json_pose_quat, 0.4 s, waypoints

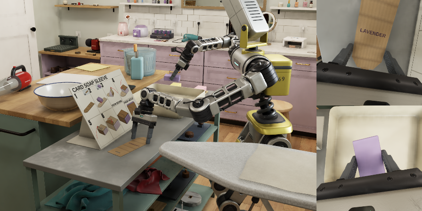R 379 -423 175, 52 -11 -85, -20 -98 0, 59. L 563 115 14, 19 22 -96, 76 -65 0, 79. Base. Camera 537 1694 702, -3 -95 -32, -100 3 0
{"right": {"position": [0.379, -0.423, 0.175], "rotation": [0.028, 0.956, -0.099, 0.276], "gripper": 0.059}, "left": {"position": [0.563, 0.115, 0.014], "rotation": [0.061, -0.898, -0.415, -0.132], "gripper": 0.079}, "base": [0.000, 0.000, 0.000]}

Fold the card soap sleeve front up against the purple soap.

{"right": {"gripper": 0.049}, "left": {"position": [0.528, 0.037, 0.011], "rotation": [0.056, -0.839, -0.533, -0.094], "gripper": 0.075}}
